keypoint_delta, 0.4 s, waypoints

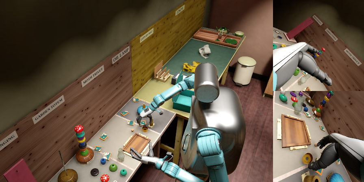R 46 1367 1364, 0 100 0, -99 0 -16, 67, tips 15 6 125, 24 88 126, 7 88 125. L 11 1162 960, -36 -7 93, 93 0 36, 96, tips 15 12 123, 21 -106 124, 4 -106 125. Base. Camera 1458, -1 61 79, 100 1 0

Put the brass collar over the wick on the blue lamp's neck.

R500562500489501499511501502t500506500i500495500m500493500 L500500500 B500500500
